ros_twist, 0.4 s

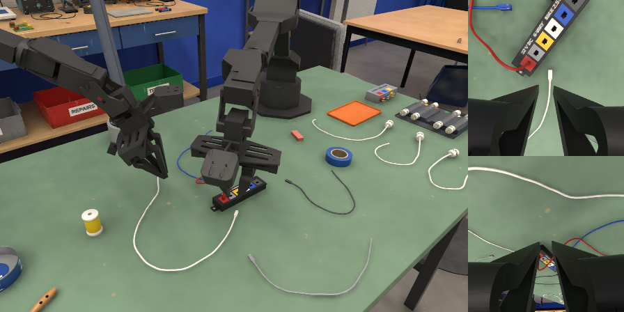R 311 -23 883, 22 40 -89, -92 39 -6, 13. L 414 68 859, -3 -3 -100, 76 65 -4, 16. Camera 816 -196 1268, -69 46 -56, 54 84 1

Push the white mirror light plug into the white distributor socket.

right_twist: {linear: {x: 0.000, y: 0.000, z: 0.000}, angular: {x: 0.00, y: 0.00, z: 0.00}}
right_gripper: {position: 0.013}
left_twist: {linear: {x: 0.007, y: -0.007, z: -0.016}, angular: {x: -0.02, y: -0.02, z: 0.01}}
left_gripper: {position: 0.016}
